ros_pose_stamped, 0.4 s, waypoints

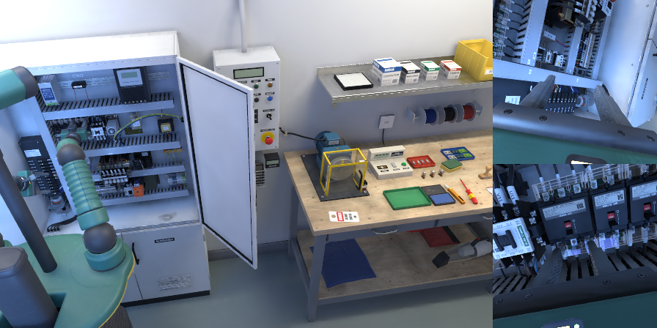R 783 63 1308, 100 9 0, -9 100 0, 46. L 542 201 1131, 76 -21 -62, -64 -6 -77, 69. Base. Camera -888 -684 2259, 80 -3 -60, -6 -100 -3
right_pose: {position: {x: 0.7833, y: 0.0628, z: 1.3083}, orientation: {x: -0.034, y: 0.707, z: 0.031, w: 0.706}}
right_gripper: {position: 0.0461}
left_pose: {position: {x: 0.5420, y: 0.2015, z: 1.1312}, orientation: {x: -0.622, y: 0.649, z: -0.376, w: 0.225}}
left_gripper: {position: 0.0695}
base: {forward: 0.0000, left: 0.0000, turn_left: 0.000}

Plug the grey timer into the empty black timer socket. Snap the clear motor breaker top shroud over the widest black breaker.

right_pose: {position: {x: 0.7953, y: 0.0638, z: 1.3083}, orientation: {x: -0.034, y: 0.707, z: 0.031, w: 0.706}}
left_pose: {position: {x: 0.5423, y: 0.2015, z: 1.1311}, orientation: {x: -0.622, y: 0.649, z: -0.376, w: 0.225}}
base: {forward: -0.0001, left: 0.0000, turn_left: 0.000}
